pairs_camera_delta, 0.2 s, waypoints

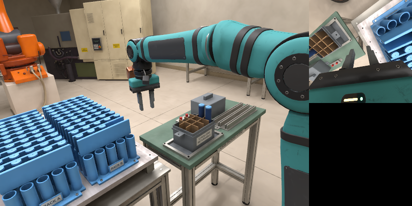R -31 12 848, 9 92 39, -92 22 -32, 36. Camera 536, -8 -92 -38

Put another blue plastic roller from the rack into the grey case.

position x=-62 y=+18 z=-23 rotation rx=-0.9 ry=-6.1 rz=-2.2
